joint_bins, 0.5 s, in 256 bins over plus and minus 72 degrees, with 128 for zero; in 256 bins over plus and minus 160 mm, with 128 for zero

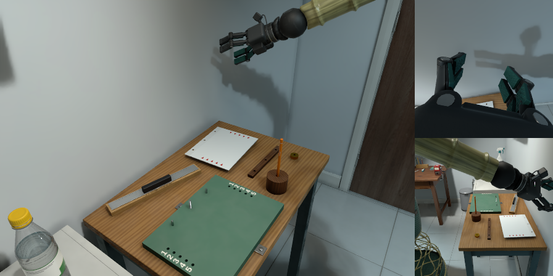R joints 153 22 16 99 58 4 140, 937 -217 1063, 86 24 -46, -12 -76 -64, 80. Torso joints 396. Base. Camera 308 639 1375, 56 -63 -53, -76 -64 -4

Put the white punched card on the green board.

120 119 120 116 107 83 143 182 127 128 128 128
